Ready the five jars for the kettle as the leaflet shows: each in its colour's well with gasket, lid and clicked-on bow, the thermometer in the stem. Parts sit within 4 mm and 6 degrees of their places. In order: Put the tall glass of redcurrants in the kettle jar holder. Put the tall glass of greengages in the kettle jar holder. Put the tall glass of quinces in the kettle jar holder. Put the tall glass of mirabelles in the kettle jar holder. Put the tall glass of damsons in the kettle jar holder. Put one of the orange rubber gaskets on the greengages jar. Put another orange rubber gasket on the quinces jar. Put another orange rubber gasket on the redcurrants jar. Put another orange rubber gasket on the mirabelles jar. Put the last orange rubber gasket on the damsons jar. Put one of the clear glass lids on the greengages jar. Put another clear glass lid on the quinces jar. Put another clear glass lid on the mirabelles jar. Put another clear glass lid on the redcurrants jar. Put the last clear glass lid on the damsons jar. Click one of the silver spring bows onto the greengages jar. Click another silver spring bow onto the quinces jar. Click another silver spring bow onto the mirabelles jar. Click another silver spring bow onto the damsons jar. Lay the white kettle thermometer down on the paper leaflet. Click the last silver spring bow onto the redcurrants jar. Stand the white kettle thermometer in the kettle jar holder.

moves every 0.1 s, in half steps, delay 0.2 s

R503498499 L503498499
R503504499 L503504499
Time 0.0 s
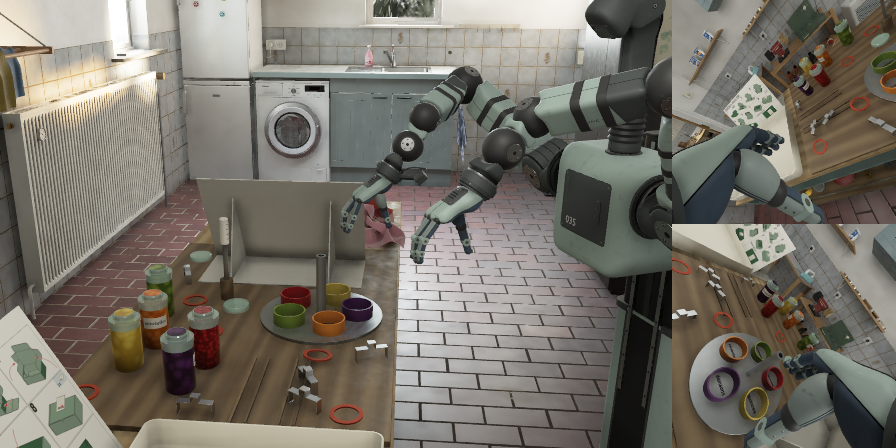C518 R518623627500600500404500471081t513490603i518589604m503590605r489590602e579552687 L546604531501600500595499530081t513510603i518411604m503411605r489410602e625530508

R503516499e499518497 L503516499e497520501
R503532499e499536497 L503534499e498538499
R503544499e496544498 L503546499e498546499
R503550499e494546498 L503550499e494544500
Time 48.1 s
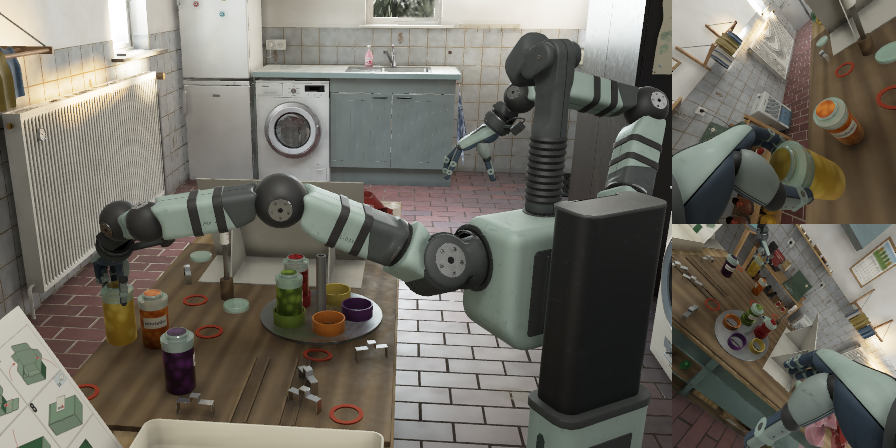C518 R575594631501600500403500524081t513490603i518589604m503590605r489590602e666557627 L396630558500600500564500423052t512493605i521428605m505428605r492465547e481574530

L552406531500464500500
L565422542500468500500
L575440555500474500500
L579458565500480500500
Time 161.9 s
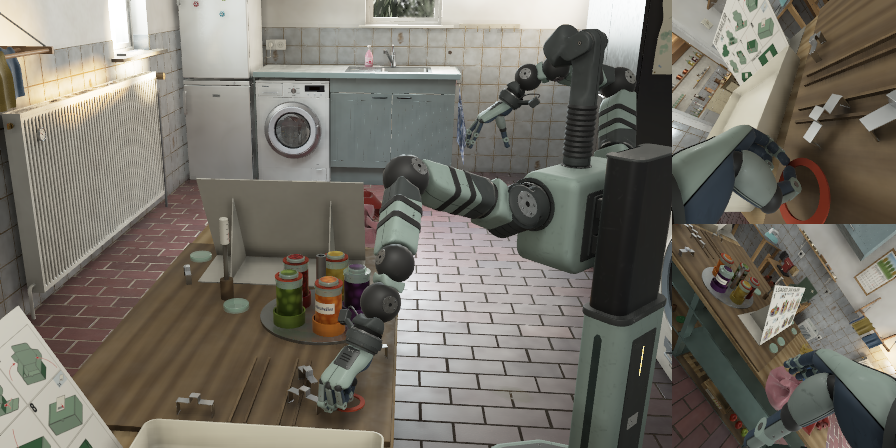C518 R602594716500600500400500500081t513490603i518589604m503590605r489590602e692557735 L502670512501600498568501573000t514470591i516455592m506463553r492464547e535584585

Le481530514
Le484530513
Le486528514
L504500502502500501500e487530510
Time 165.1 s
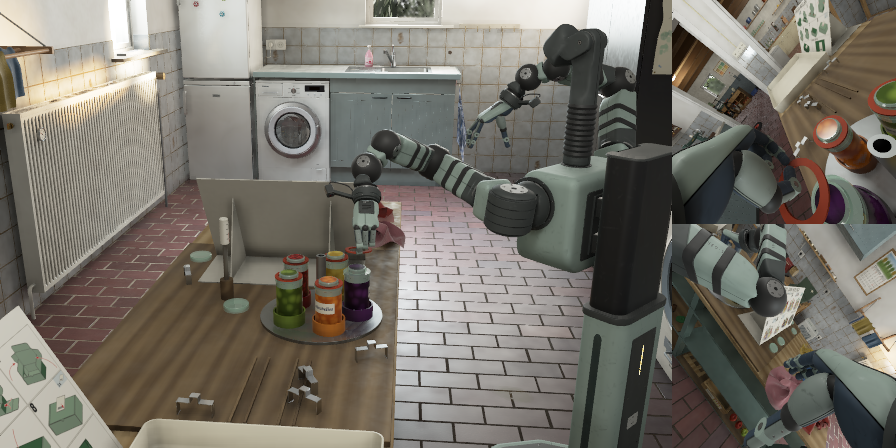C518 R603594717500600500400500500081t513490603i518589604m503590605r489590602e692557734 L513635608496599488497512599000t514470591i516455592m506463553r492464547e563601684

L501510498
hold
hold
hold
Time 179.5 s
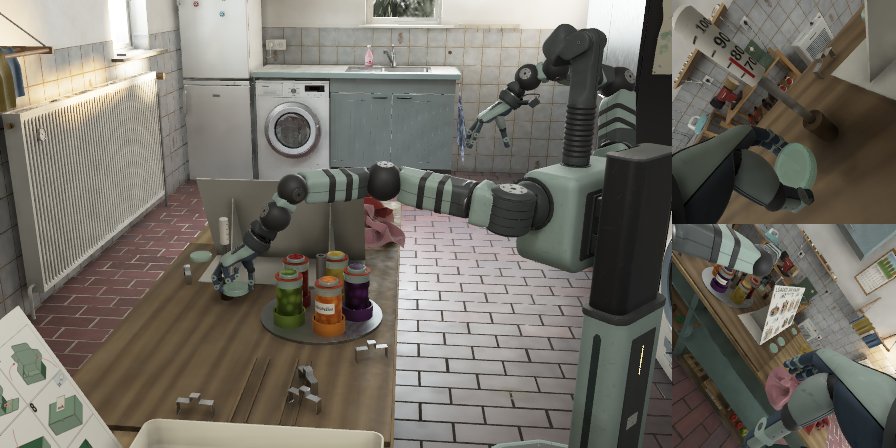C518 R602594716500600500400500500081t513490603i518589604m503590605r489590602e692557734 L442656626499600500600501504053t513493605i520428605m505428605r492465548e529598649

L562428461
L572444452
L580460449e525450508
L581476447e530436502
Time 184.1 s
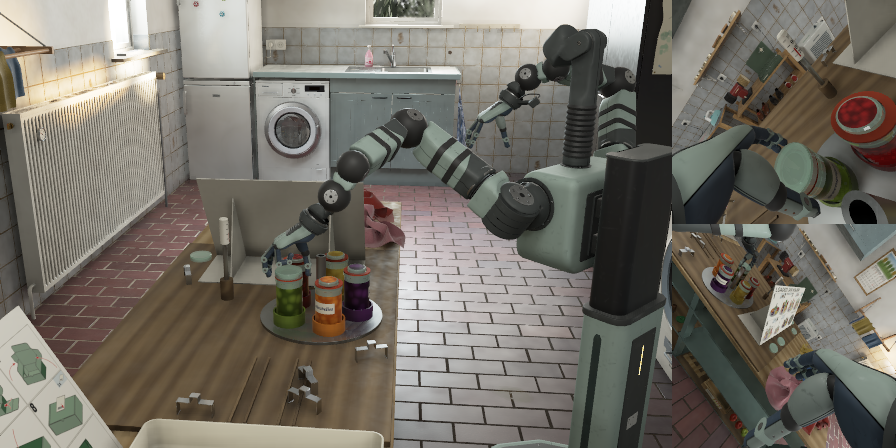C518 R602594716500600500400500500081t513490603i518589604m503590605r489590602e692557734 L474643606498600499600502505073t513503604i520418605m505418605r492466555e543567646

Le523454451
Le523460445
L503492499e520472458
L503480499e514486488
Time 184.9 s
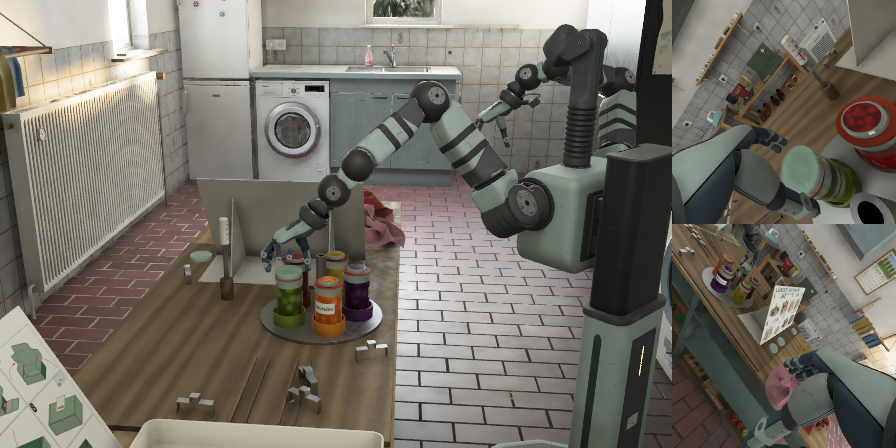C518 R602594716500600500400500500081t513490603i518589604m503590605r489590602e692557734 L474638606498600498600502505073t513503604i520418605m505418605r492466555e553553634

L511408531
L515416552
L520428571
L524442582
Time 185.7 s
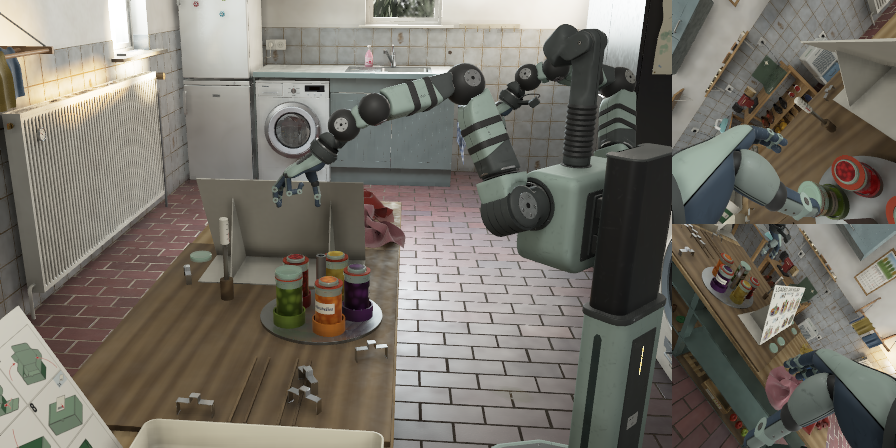C518 R602594717500600500400500500081t513490603i518589604m503590605r489590602e692557734 L480607630498600499600502504073t513503604i520418605m505418605r492466555e575546646

L526478598
L526482598
L526484598
L526488598501500498500
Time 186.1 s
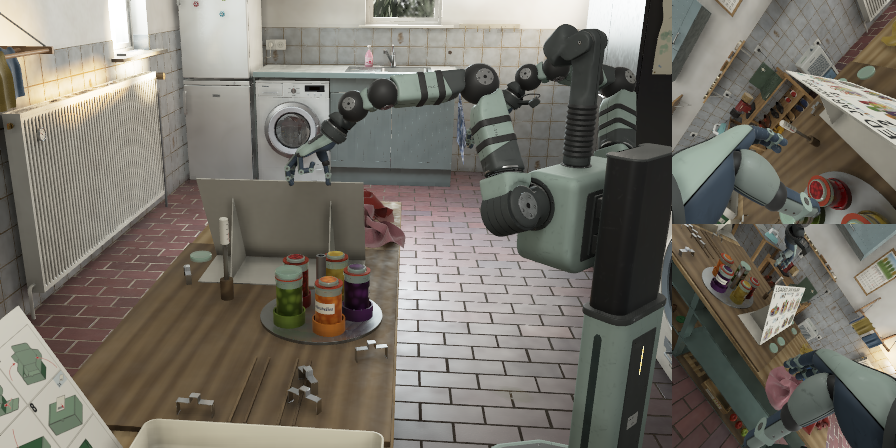C518 R603594716500600500400500500081t513490603i518589604m503590605r489590602e692557734 L486602652498600499600502504073t513503604i520418605m505418605r492466555e583548654

L526492598e515502506
L526496598e510496496
L527500596e503500503
L526506598e495508511
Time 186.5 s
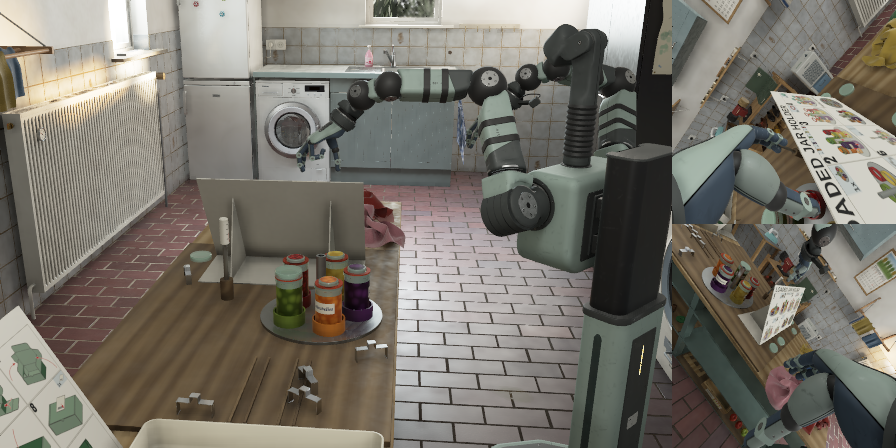C518 R603594717500600500400500500081t513490603i518589604m503590605r489590602e692557734 L491600674499600499600501504073t513503604i520418605m505418605r492466555e588548656

L524516597e489512517
L523528594e486518524
L524540588e480522526
L523554579e476526527
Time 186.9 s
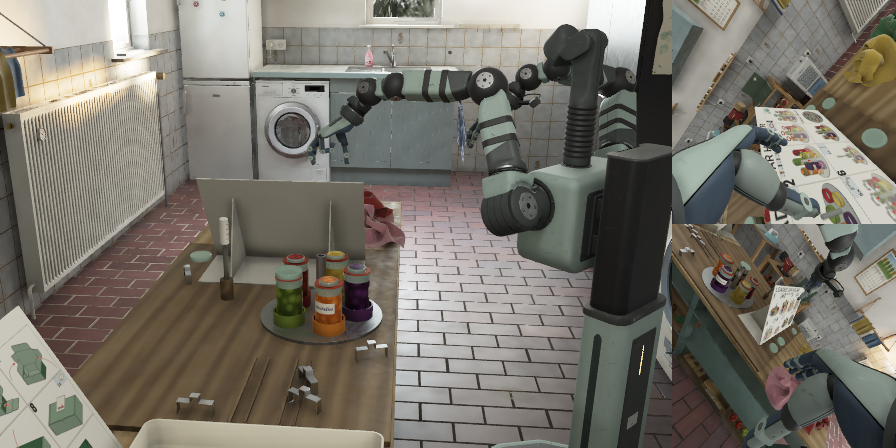C518 R603594717500600500400500500081t513490603i518589604m503590605r489590602e692557734 L496602696499600499600501504073t513503604i520418605m505418605r492466555e586551660

L518570566503500499500e471528529
L513582553e472532532
L510592539e472534532
L508598527e472536530
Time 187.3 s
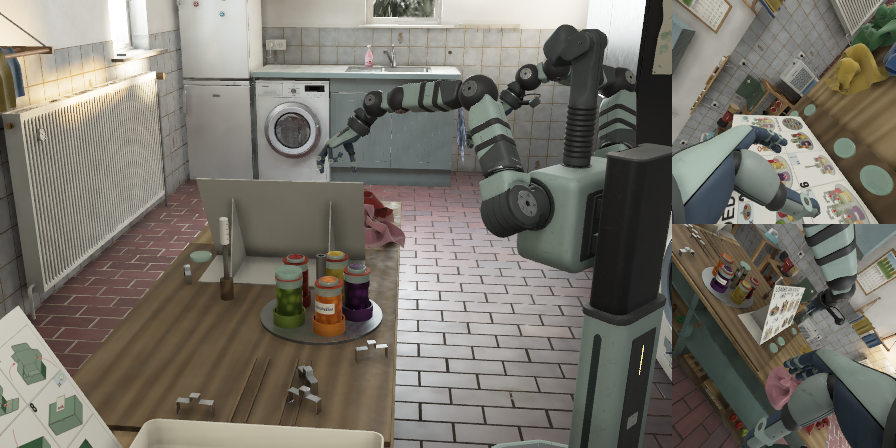C518 R603594717500600500400500500081t513490603i518589604m503590605r489590602e692557734 L501616713500600499600500504073t513503604i520418605m505418605r492466555e581557666

L506600518e468536525
L504602512e466540525
L501600507
L501594503
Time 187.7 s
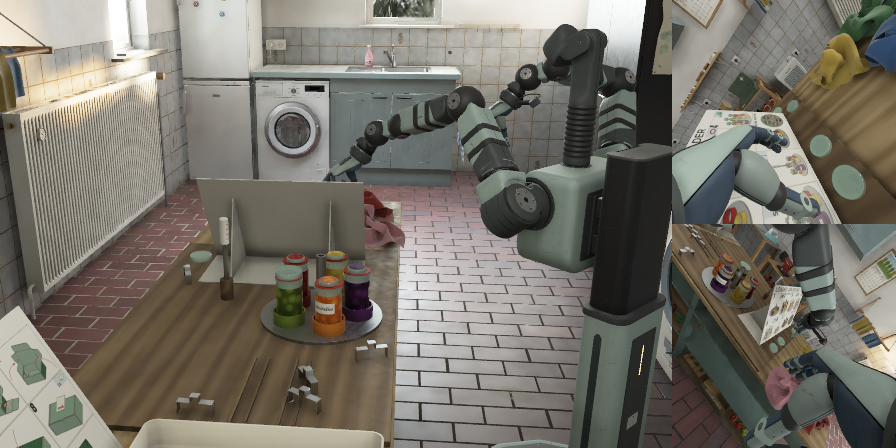C518 R603594717500600500400500500081t513490603i518589604m503590605r489590602e692557734 L502638719500600499600500504073t513503604i520418605m505418605r492466555e575564672

L502578501
L503558499
L501540498
L501528498
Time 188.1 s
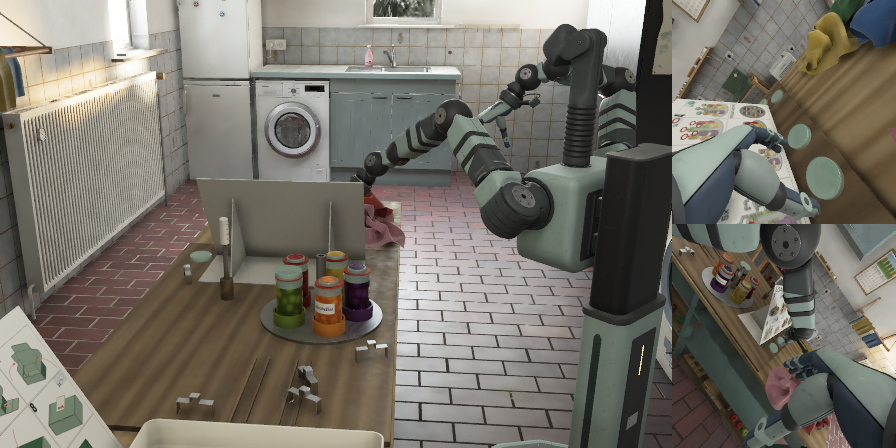C518 R603594717500600500400500500081t513490603i518589604m503590605r489590602e692557734 L502657720500600499600500504073t513503604i520418605m505418605r492466555e571572676

L501516498
hold
hold
hold
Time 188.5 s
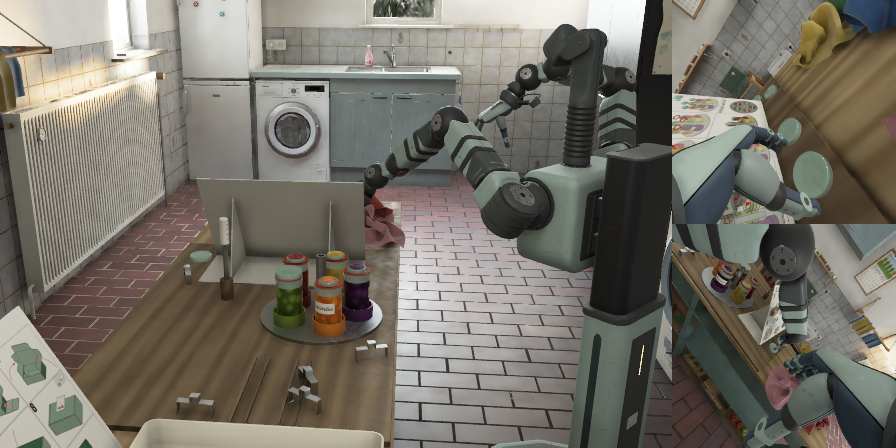C518 R603594717500600500400500500081t513490603i518589604m503590605r489590602e692557734 L502663720499600499600501504073t513503604i520418605m505418605r492466555e570575677

hold
hold
L498500495
hold
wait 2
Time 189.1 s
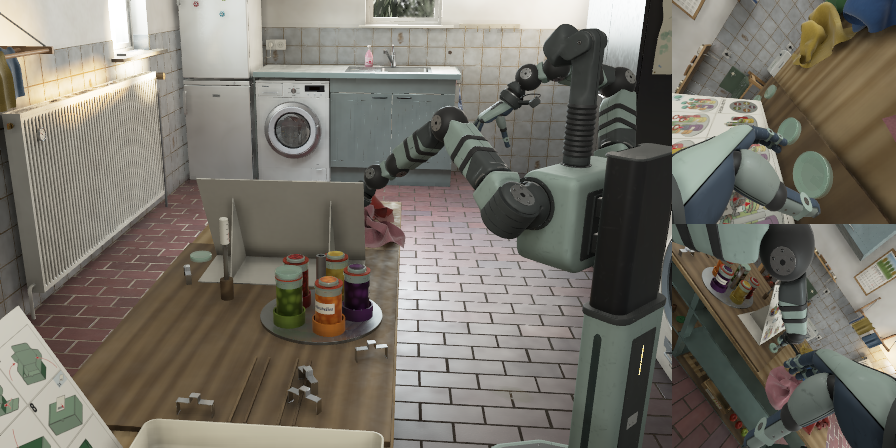C518 R603594717500600500400500500081t513490603i518589604m503590605r489590602e692557734 L502663720499600499600501504073t513503604i520418605m505418605r492466555e569575677

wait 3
L501510498
L500520500501500498500
L498528499
L499532497
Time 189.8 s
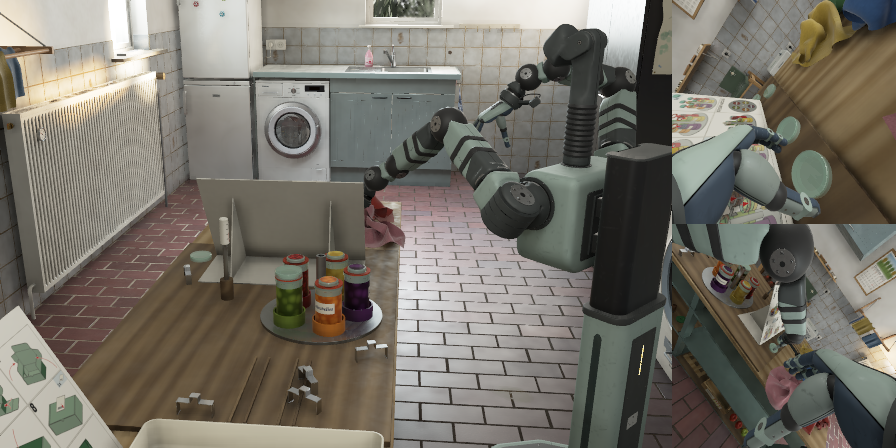C518 R603594717500600500400500500081t513490603i518589604m503590605r489590602e692557734 L502665720500600499600500504073t513503604i520418605m505418605r492466555e569576678

L499530497
L501524498
L501516498
L501510498
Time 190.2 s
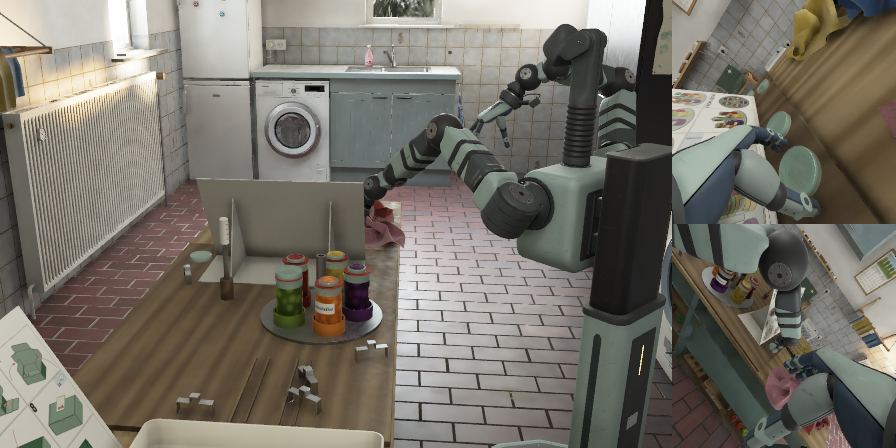C518 R603594717500600500400500500081t513490603i518589604m503590605r489590602e692557734 L502672720500600499600500504073t513503604i520418605m505418605r492466555e567580679

hold
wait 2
Lt500496500i500504500m500504501
Lt500495500i500505500m500506500
Lt500495500i500505500
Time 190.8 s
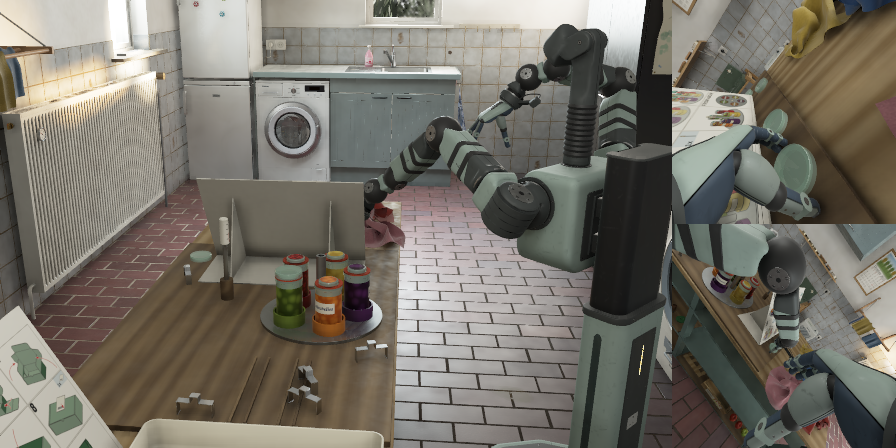C518 R603594717500600500400500500081t513490603i518589604m503590605r489590602e692557734 L502673720500600499600500504072t513503604i520419605m505418605r492466555e567581679

Lt500495500i500505500m500505500
Lt500495500i500505500m500506501
Lt500495500i500505500
Lt500495500i500505500
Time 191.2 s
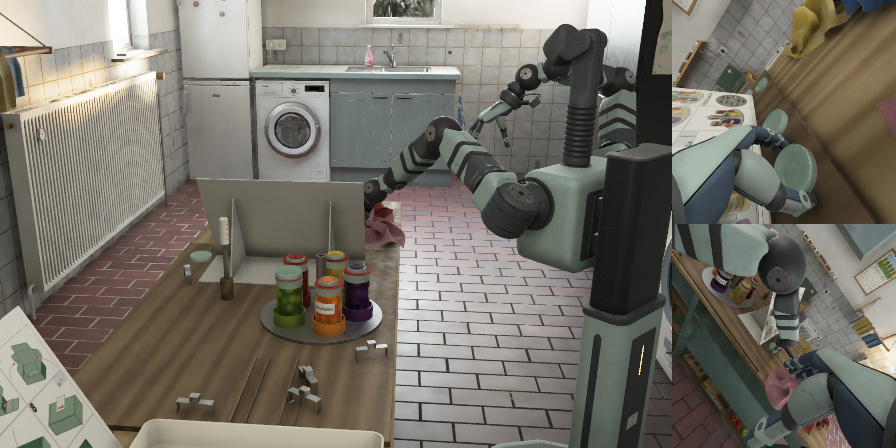C518 R603594717500600500400500500081t513490603i518589604m503590605r489590602e692557734 L502673720500600499600500504060t513496604i520425605m505423605r492466555e567581679

Lt500501500i500501500m500505500
Lt500501500m500505500
hold
Lm500505500
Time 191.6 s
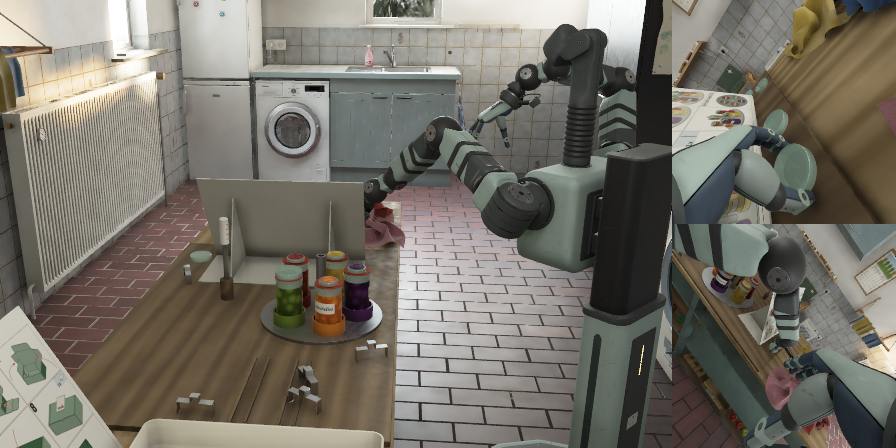C518 R603594717500600500400500500081t513490603i518589604m503590605r489590602e692557734 L502673720500600499600500504057t513496604i520427605m505426605r492466555e567581679

hold
Lm500505500
Lt500495500i500502500m500501500
Lt500491500i500504500m500503500r500500499
Lt501486500i499506500m500505499r500500497
Lt501488500
Lt501488500i499507500m500507499
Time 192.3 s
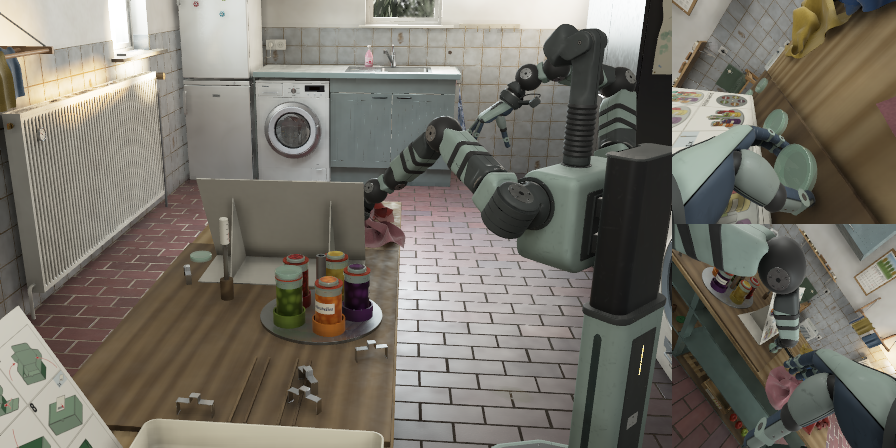C518 R603594717500600500400500500081t513490603i518589604m503590605r489590602e692557734 L502673720500600499600500504054t513495604i520428605m505428605r492466554e567581679

Lr500500498
Lr500500498
Lr500500498
L503496499
L502484501500502500500r500500498
L499466513500506500500
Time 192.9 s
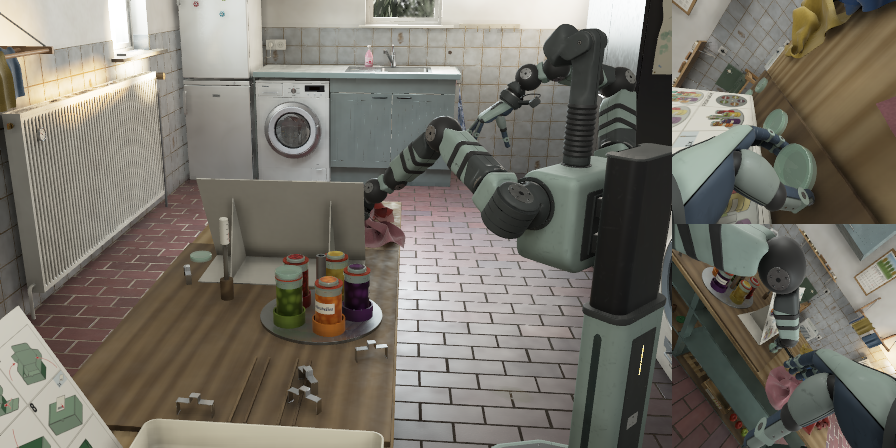C518 R603594717500600500400500500081t513490603i518589604m503590605r489590602e692557734 L502673720500600499600500504053t513494605i520428605m505428605r492466550e567581679

L498450525500510500500
L498430530502510501500t500488500r500499499
L497408523502508501500
L497396507500502500500
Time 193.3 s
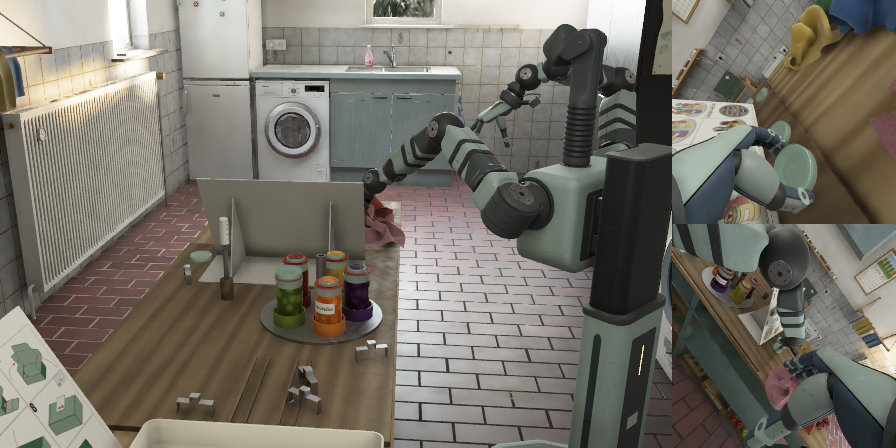C518 R603594717500600500400500500081t513490603i518589604m503590605r489590602e692557734 L502663725500600499600500498053t513495605i520428605m505429605r492466548e569577678

L496392490500496500500
L493396469500490500500t500487499r500499499
L493400456500484500500
L490406446500482500500
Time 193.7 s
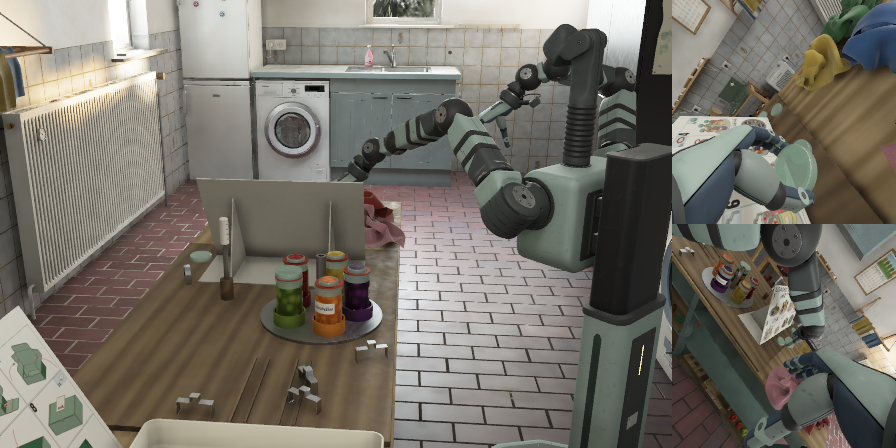C518 R603594717500600500400500500081t513490603i518589604m503590605r489590602e692557734 L500640724500600500600500500053t513495605i520428605m505429605r492465548e573566673

L489410437500480500500
L487414432501476498500
L483420426500474500500
L482424423498476499500
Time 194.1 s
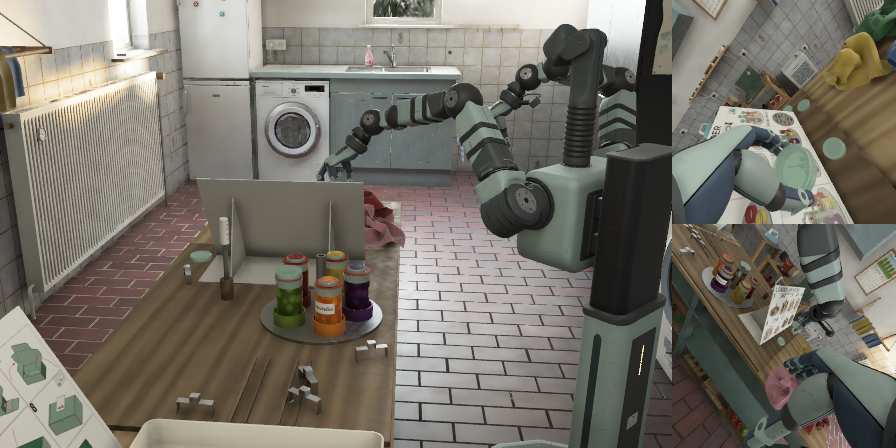C518 R603594717500600500400500500081t513490603i518589604m503590605r489590602e692557734 L498620711500600500599500516053t512495605i520428605m505429605r492464547e576557665

L479428420498474499500
L476432418500474500500
L475436416500474500500
L472440412500472500500
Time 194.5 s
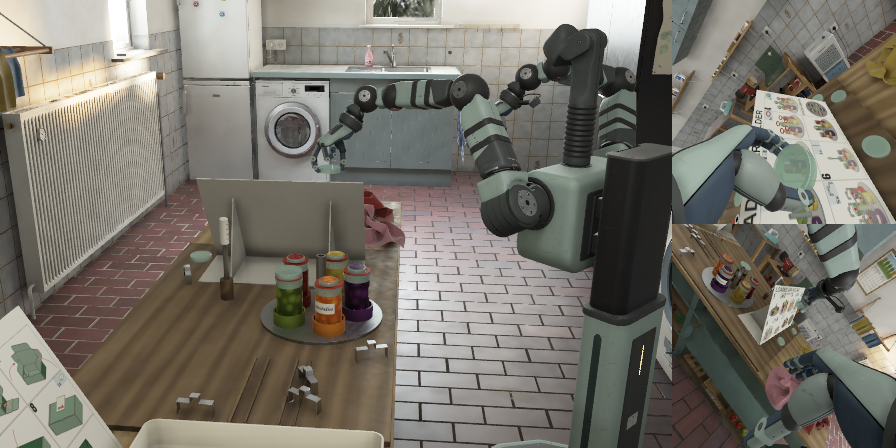C518 R603594717500600500400500500081t513490603i518589604m503590605r489590602e692557734 L493604694500600500594500535053t512494605i520428605m505429605r492464547e577552659

L468446411500472500500
L464452409500474500500
L461458408500474500500
L456464408500476500500
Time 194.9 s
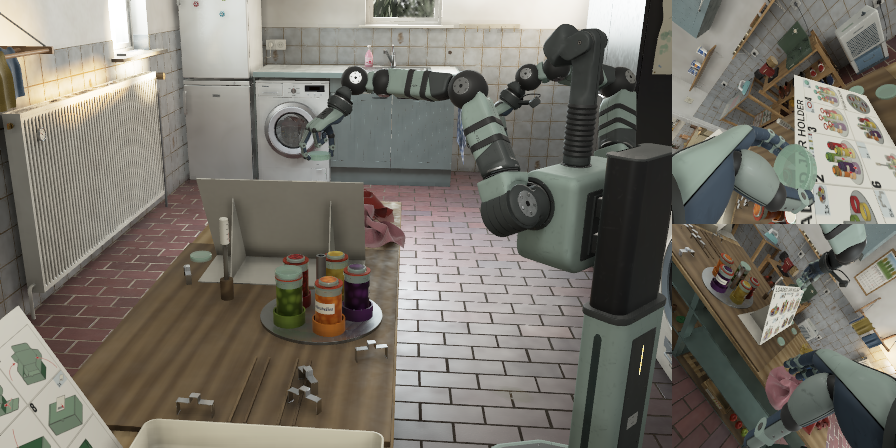C518 R603594717500600500400500500081t513490603i518589604m503590605r489590602e692557734 L486592674501600500584499554053t512494605i520428605m505429605r492464547e575551656

L452472406498478499500
L448482407497482501500
L443494409499488502500
L440512414
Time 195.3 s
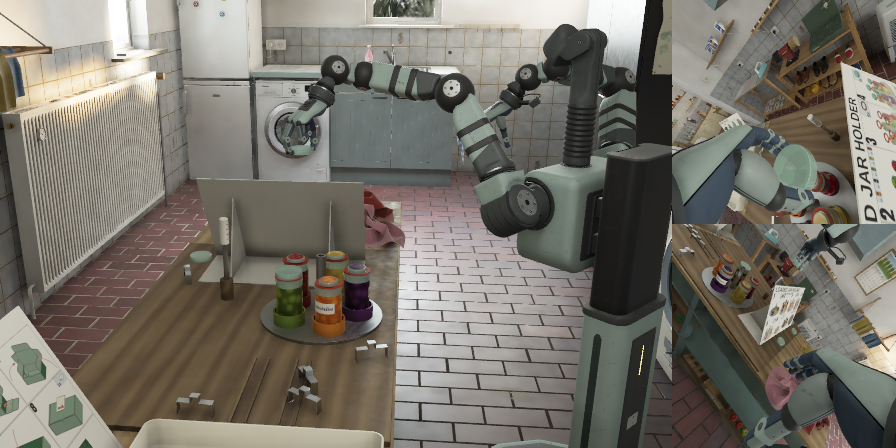C518 R603594716500600500400500500081t513490603i518589604m503590605r489590602e692557734 L475586654501600499574500567053t512494605i520428605m505429605r492464547e565553652

L443532420500508500500
L453548435500520500500
L471556455501530503500
L489558474501536503500
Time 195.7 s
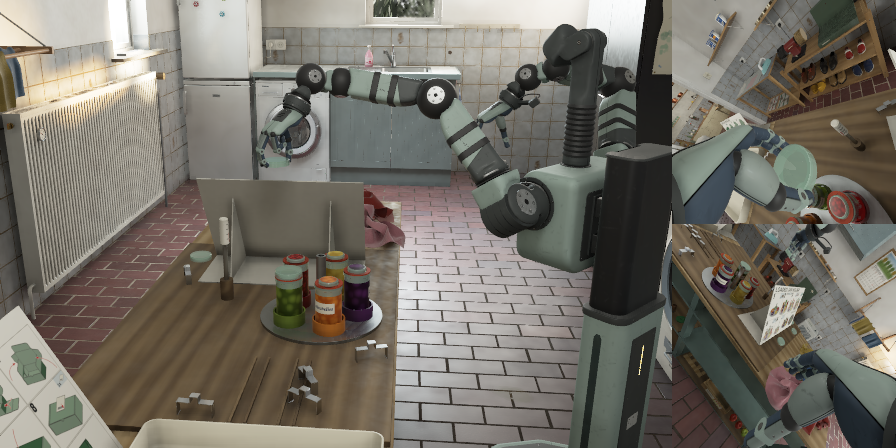C518 R602594716500600500400500500081t513490603i518589604m503590605r489590602e692557734 L463593637501600500577499563053t512494605i520428605m505429605r492464547e556554643

L504554486499538502500
L511550494499538502500
L518546499500536500500e515484469
L524542499500536500500e516486472
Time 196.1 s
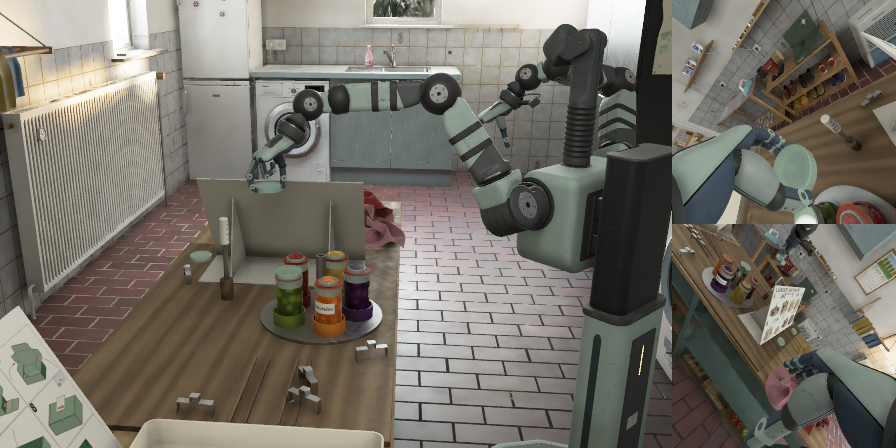C518 R602594716500600500400500500081t513490603i518589604m503590605r489590602e692557734 L462605633500600499592500539053t512494605i520428605m505429605r492464547e558549632

L530540502502536501500
L534538501502536501500
L536536502500538500500
L539534501500538500500e514490486
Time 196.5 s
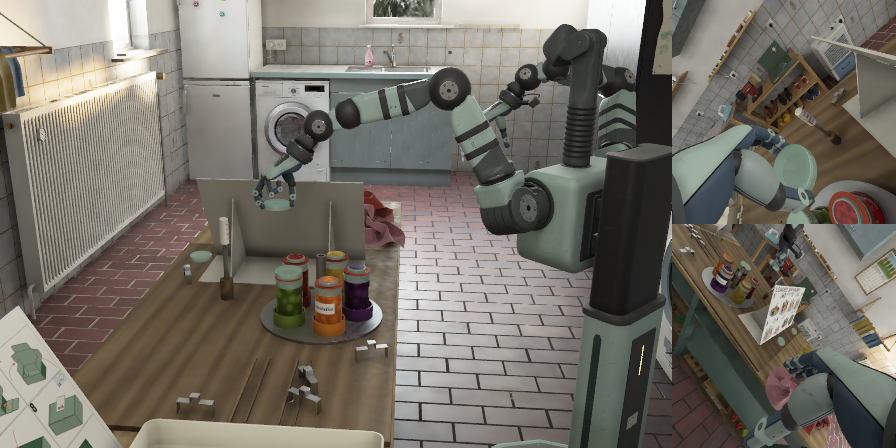C518 R602594716500600500400500500081t513490603i518589604m503590605r489590602e692557734 L468615634500600500599500512053t512494605i520428605m505429605r492464547e562546625

L542534503500536500500e518492503
L546532504500536500500e516494509
L550530504500538500500e513496510
L554528501500538500500e512496514
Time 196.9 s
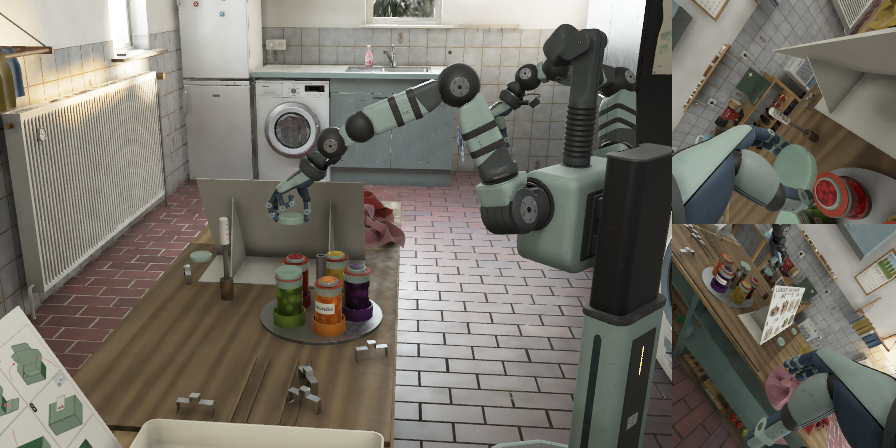C518 R602594716500600500400500500081t513490603i518589604m503590605r489590602e692557734 L477623635500600500599500483053t512494605i520428605m505429605r492464547e566544624

L555528499500536500500e506498516
L556528500500536500500e504500517
L558528501501536498500e499502517
L555524499501536498500e496504516
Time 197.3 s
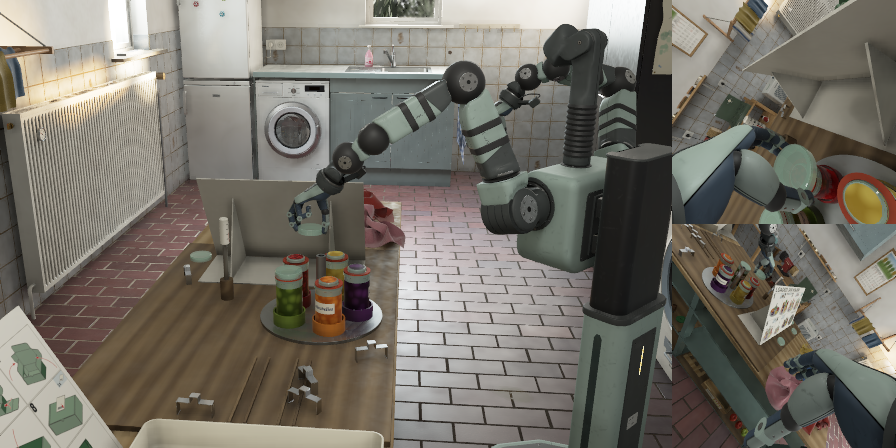C518 R602594716500600500400500500081t513490603i518589604m503590605r489590602e692557734 L488630635500600500590500456053t512494605i520428605m505429605r492464547e568543627

L548522499500532500500e490506513
L535520499500524500500e487508510
L522518500500518500500e484508506
L511514500501512498500e482510508
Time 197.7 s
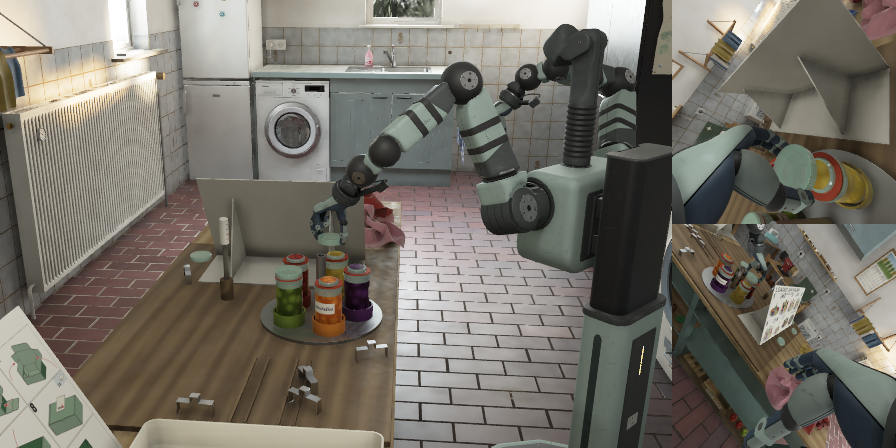C518 R602594716500600500400500500081t513490603i518589604m503590605r489590602e692557734 L498635635500600500577500437053t512494605i520428605m505429605r492464547e567544630

L501510498e482510512
L498506499e487508510
hold
hold
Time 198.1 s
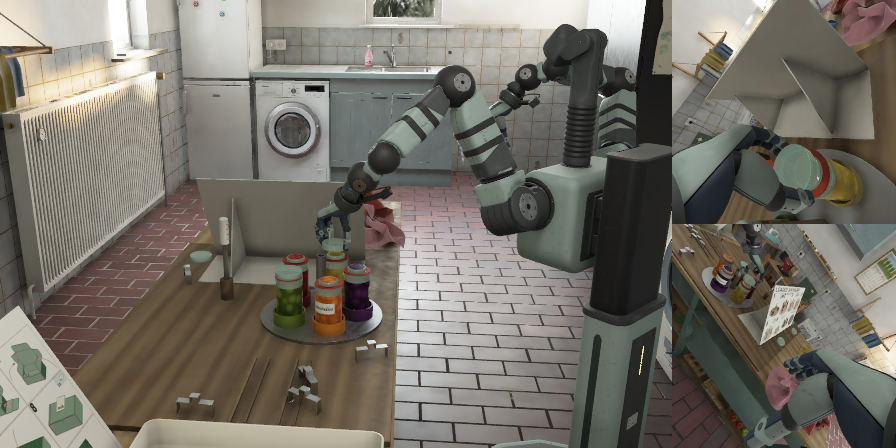C518 R602594716500600500400500500081t513490603i518589604m503590605r489590602e692557734 L499638635501600500574499433053t512494605i520428605m505429605r492464547e563546632

hold
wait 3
L502498501
hold
hold
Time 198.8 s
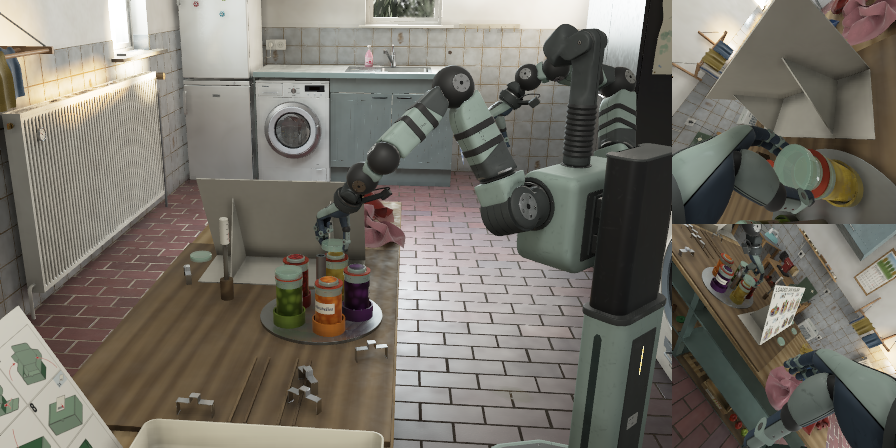C518 R602594716500600500400500500081t513490603i518589604m503590605r489590602e692557734 L499638635501600500574499433053t512494605i520428605m505429605r492464547e563546632

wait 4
L504504500
L504510500501500498500
L504516500502500496500
L504518500503500497500
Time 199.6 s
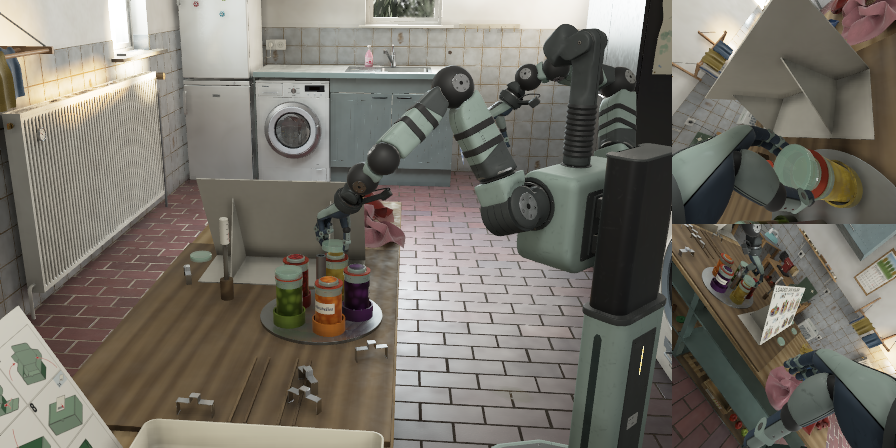C518 R602594716500600500400500500081t513490603i518589604m503590605r489590602e692557734 L499639636501600500574499433053t512494605i520428605m505429605r492464547e562546632

L504516500
L503512499
L503508499
L503504499
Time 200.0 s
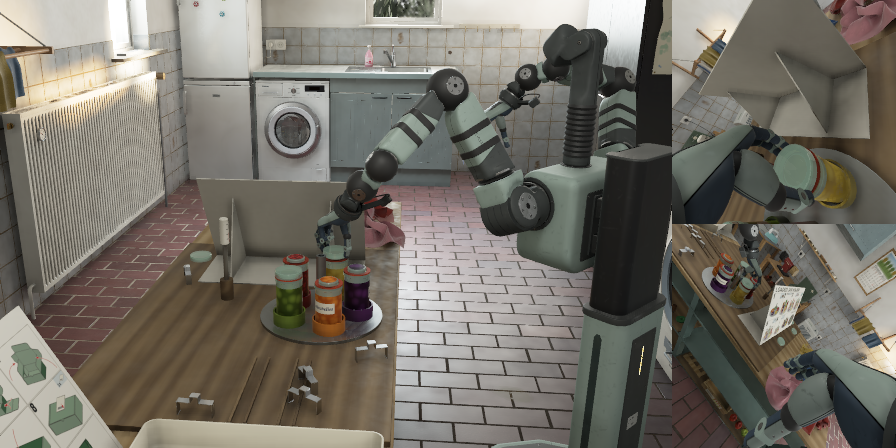C518 R602594716500600500400500500081t513490603i518589604m503590605r489590602e692557734 L500643636503600502574499433053t512494605i520428605m505429605r492464547e560548631

hold
L503500499
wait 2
Lt501494500i500503500m500503500
Lt501500500i500501500m500501500
Lt500501500i500499500m500499500
hold
Lt500501500i500499500m500499500
Li500498500m500499500
Lt500505500i500494500m500494500
